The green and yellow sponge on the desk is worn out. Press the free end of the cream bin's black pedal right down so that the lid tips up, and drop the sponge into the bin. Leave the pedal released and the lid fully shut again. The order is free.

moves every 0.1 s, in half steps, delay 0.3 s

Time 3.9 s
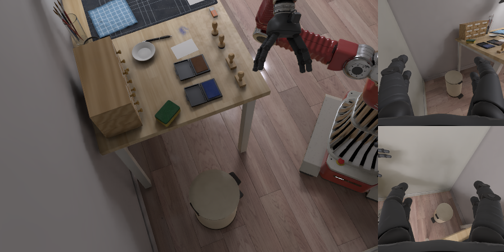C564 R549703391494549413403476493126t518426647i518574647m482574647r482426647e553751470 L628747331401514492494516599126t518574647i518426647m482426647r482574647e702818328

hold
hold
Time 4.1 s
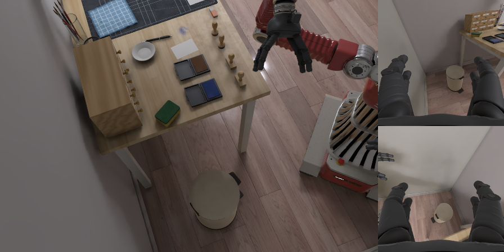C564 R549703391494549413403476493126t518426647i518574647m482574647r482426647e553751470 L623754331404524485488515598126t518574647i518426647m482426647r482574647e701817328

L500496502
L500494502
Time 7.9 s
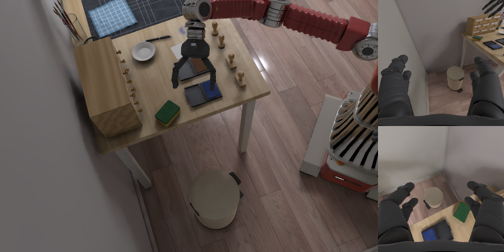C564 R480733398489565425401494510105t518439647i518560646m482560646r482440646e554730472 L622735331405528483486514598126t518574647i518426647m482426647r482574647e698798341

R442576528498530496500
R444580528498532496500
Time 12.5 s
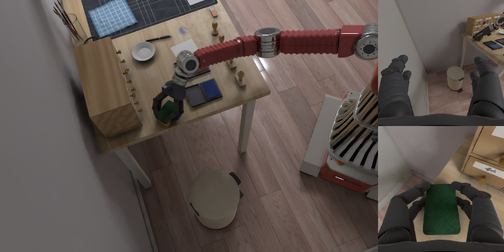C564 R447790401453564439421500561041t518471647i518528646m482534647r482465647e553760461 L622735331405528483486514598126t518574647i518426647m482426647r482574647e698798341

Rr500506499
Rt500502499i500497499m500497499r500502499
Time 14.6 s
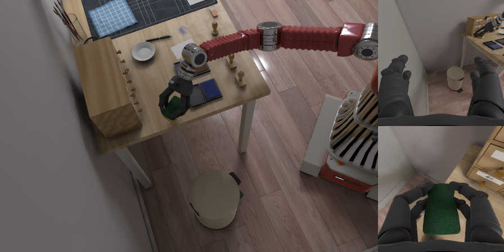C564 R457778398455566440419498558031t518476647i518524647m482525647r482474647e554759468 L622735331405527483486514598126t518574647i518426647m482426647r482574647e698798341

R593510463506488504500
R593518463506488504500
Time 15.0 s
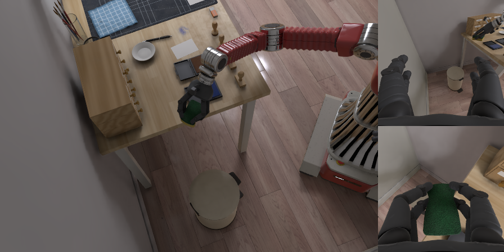C564 R477777391457568441415492553031t518476647i518524647m482525647r482475646e559768474 L622736331405528483486514598126t518574647i518426647m482426647r482574647e698798341

R593534465506488504500m500489496e523536510
R591538469506488504500m500489497
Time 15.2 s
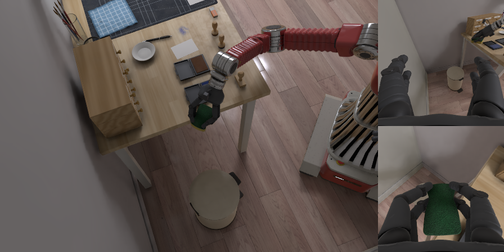C564 R487780386458569441413489549031t518476647i518524647m482525647r482476646e562772476 L622735331405528483486514598126t518574647i518426647m482426647r482574647e698798341

R589544468504490504500r500512497
R588548470502490506500
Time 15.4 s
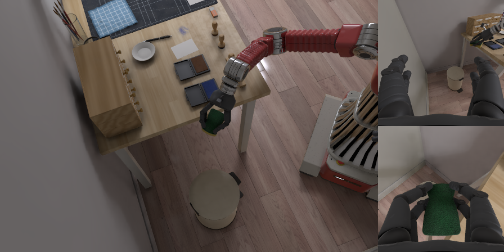C564 R497783382458569441412486546031t518476647i518524647m482524646r482475646e564777477 L622735331405528483486514598126t518574647i518426647m482426647r482574647e698798341

R586550476501490508500
R588554478499490508500
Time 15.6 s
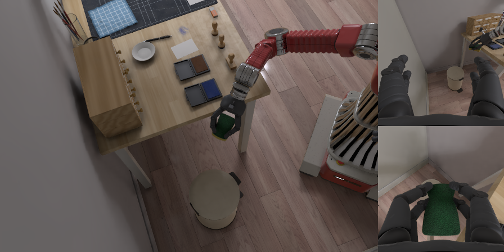C564 R507788379459570441411483542031t518476647i518524647m482524646r482476646e567781478 L622736331405528483486514598126t518574647i518426647m482426647r482574647e698798341

R586558482499492508500
R579562488497492510500m500490498e553548516
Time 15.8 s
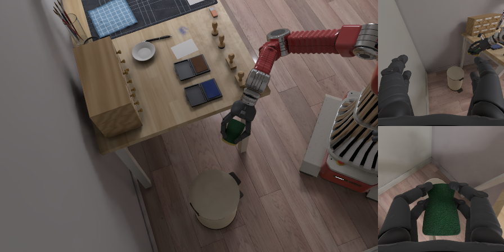C564 R516793376460569440410481539031t518476647i518524647m482524646r482476646e570784480 L622735331405528483486514598126t518574647i518426647m482426647r482574647e698798341

R579570494495492510500e573564515
R570568499495494510500m500489498e583564514
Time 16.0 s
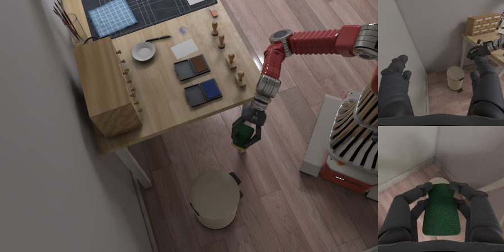C564 R524798374460568439409479536031t518476647i518524647m482524646r482476646e574789481 L622735331405528483486514598126t518574647i518426647m482426647r482574647e698798341

R562566505495494512500e585550520
R550558508493496512500
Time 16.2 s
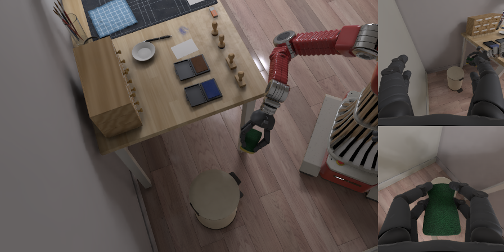C564 R534807372458565437409475533031t518476647i518524647m482524646r482476646e580794483 L622736331405528483486514598126t518574647i518426647m482426647r482574647e698798341

R535546511493498508500
R523532510496498504500
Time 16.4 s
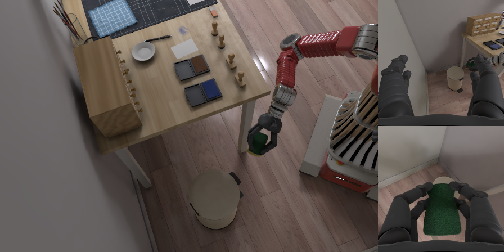C564 R542815372457562434410472532031t518476647i518524647m482525647r482476646e589801485 L622735331405528483486514598126t518574647i518426647m482426647r482574647e698798341

R512514505
Rr500511498
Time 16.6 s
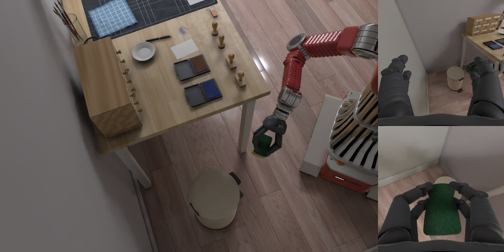C564 R547821373456559432410469532031t518476647i518524647m482524647r482476646e598805487 L622735331405528483486514598126t518574647i518426647m482426647r482574647e698798341

Rm500488497
hold
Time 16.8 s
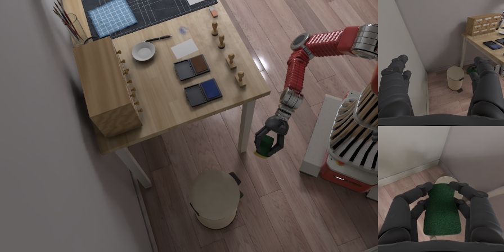C564 R548824373455558431411468531031t518476647i518524647m482524647r482476646e603806489 L622735331405528483486514598126t518574647i518426647m482426647r482574647e698798341

Rr500511497
Rm500489496
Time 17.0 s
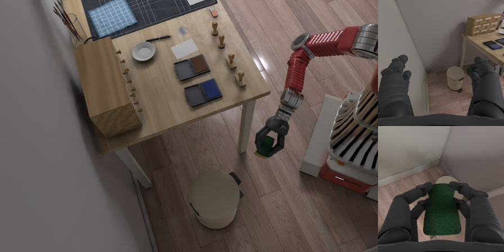C564 R549824373456558431410468531031t518476647i518524647m482524647r482476647e603807489 L622735331405528483486514598126t518574647i518426647m482426647r482574647e698798341

R498498502
hold
Rr500511496
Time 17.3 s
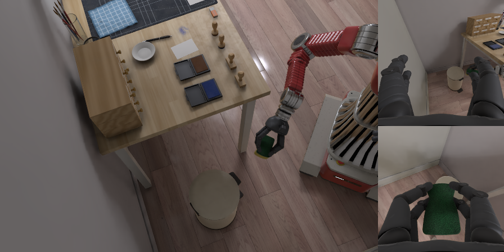C564 R549824374456558431410468531031t518476647i518524647m482524647r482476647e603806489 L622735331405528483486514598126t518574647i518426647m482426647r482574647e698798341

hold
hold
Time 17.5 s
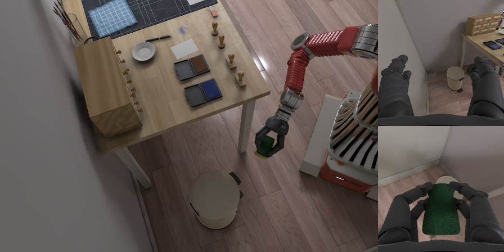C564 R549824374456558431410468531031t518476647i518524647m482524646r482476647e603806489 L622735331405528483486514598126t518574647i518426647m482426647r482574647e698798341

hold
R500500500m500490497r500510497 L500500502
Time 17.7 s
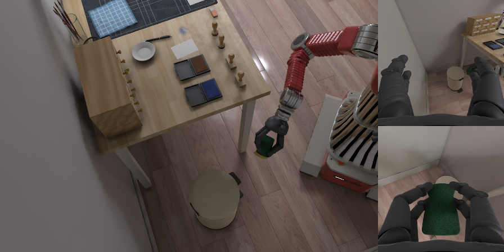C564 R548824374456558431410468531031t518476647i518524647m482523646r482476647e603806489 L622735331405528483486514598126t518574647i518426647m482426647r482574647e698798341

R500508500e498506502 L500508500e514506477
R500520500e494512504 L500520500e523514460
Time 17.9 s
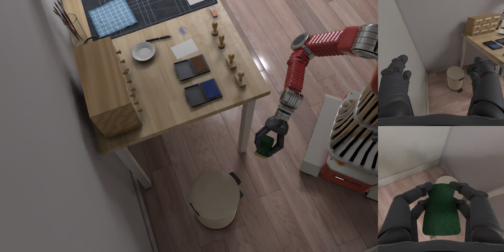C564 R548824374456558431410468531031t518476647i518524647m482524646r482476646e603806489 L622735331405528483486514598126t518574647i518426647m482426647r482574647e698798341

R502530500e494520506 L500530498e521522457
R500538502e496528504 L500538500502500500500e515532465
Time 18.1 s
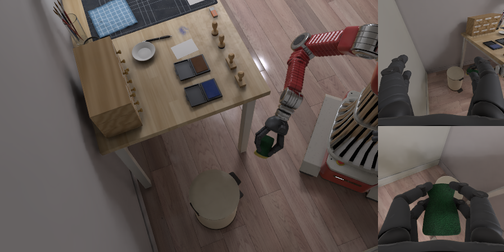C564 R548825374456558431410468531031t518476647i518524647m482524646r482476646e603806489 L622736331405528483486514598126t518574647i518426647m482426647r482574647e698798341

R500546502502500500500m500490498e500532504 L500548500e506544478
R500552502e500534502 L500552500e501552492
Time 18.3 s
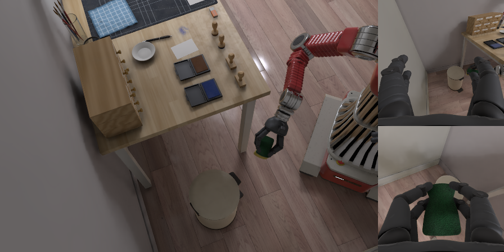C564 R548827373456558431410468531031t518476647i518524647m482524646r482476646e602808490 L622738330405528483486514598126t518574647i518426647m482426647r482574647e701800337

R502548502r500510497e502534502 L500548500e496550494
R502540502e502534502 L502540502e495544488
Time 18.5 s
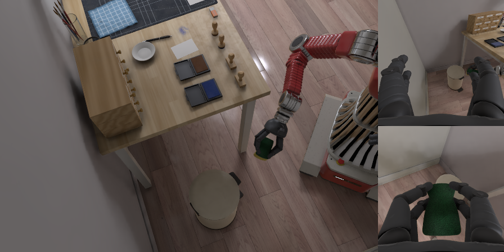C564 R548832374456558431410468531031t518476647i518524647m482524646r482476646e602811490 L622743330406528483486513598126t518574647i518426647m482426647r482574647e702804333

R500538500e500534500 L500538502e497538480
R500538500m500489497e500532500 L500538500500500498500e502536476
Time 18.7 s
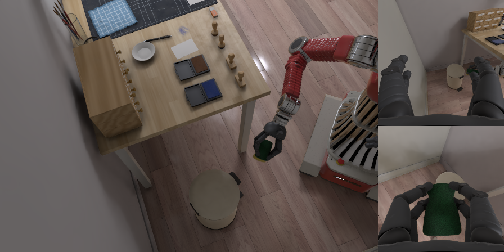C564 R548838374456558432410468531031t518476647i518524647m482524647r482476646e602814491 L622749330406528483486513598126t518574647i518426647m482426647r482574647e703810332

R500536500e502532500 L500536500e500534478
R500536502e502532500 L502536502e497538482
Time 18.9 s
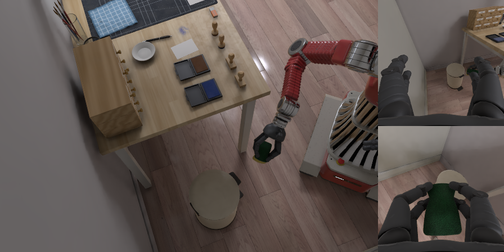C564 R549843374456559432410468531031t518476647i518524647m482525647r482476646e602818491 L622754330406528483486513598126t518574647i518426647m482426647r482574647e702815331

R500538502e502532500 L500538502e495542486
R502536500e502532500 L500536500e491542489
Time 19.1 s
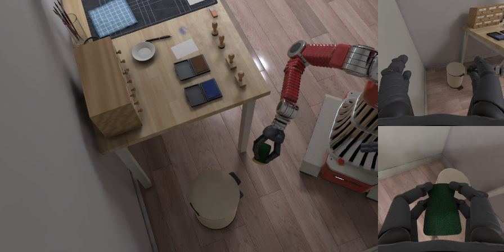C564 R548848374456558432410468531031t518476647i518524647m482525647r482476646e602822491 L622759330406529483486513598126t518574647i518426647m482426647r482574647e702819328

R502536500e502532500 L502536502e491542489
R500536502m500488497e504532500 L502538502e495540484
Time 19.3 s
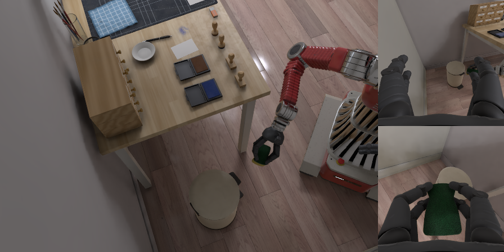C564 R548851374456558432410468531031t518476647i518524647m482525647r482476646e602825491 L622762330406529483486513598126t518574647i518426647m482426647r482574647e702823326

R500536502e502532500 L500534500e498536476
R500534500r500509498e502532498 L500532500e498532474
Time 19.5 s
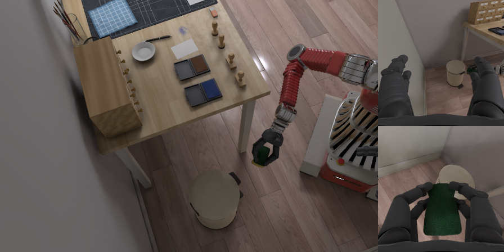C564 R548855374456559432410468531031t518476647i518524647m482525647r482476646e602829491 L621767330406529483486513598126t518574647i518426647m482426647r482574647e701827325

R500536500e504534498 L502536502e500536478
R500534500m500488496e504532498 L502536502e493538483
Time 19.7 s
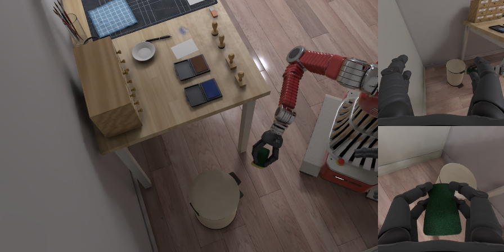C564 R549861374456558432410468531031t518476647i518524647m482525647r482476646e603832491 L622772330406529483486513598126t518574647i518426647m482426647r482574647e700832323

R500536502r500510497e506532498 L502536504e489542489
R500534500e506532498 L500532504e485540491
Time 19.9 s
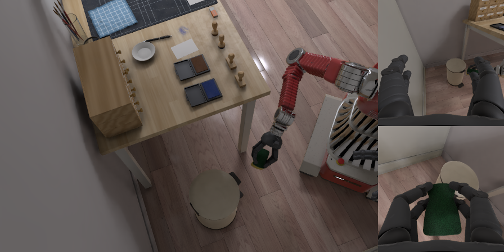C564 R549865374456559432410468531031t518476647i518524647m482524647r482476646e603835491 L622776330406529483486513598126t518574647i518426647m482426647r482574647e700835320

R502532500e506530498 L500530504e489536487
R500528500m500490497e506530498 L502528502498500502500e498526472
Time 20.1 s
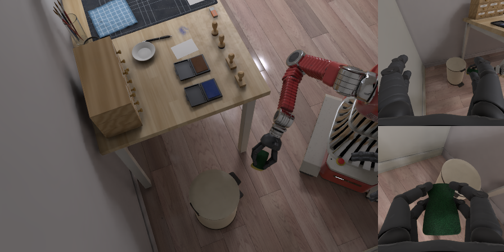C564 R548869374456558432410468531031t518476647i518524647m482524647r482475647e604839491 L622780330406529483486513598126t518574647i518426647m482426647r482574647e699839318

R500520500498500502500e504528500 L502522502e497516462
R500512500e504522500 L502512504e490508471
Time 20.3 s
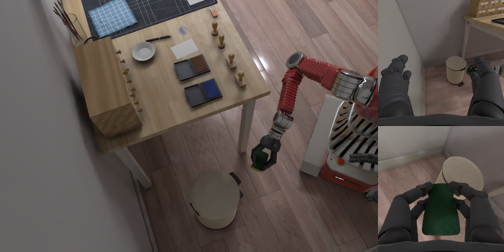C564 R548873374456558432410468531031t518476647i518524647m482523646r482475647e604842491 L622784330406529483486513598126t518574647i518426647m482426647r482574647e698843317

R500502500r500511497 L502500504
L502494504
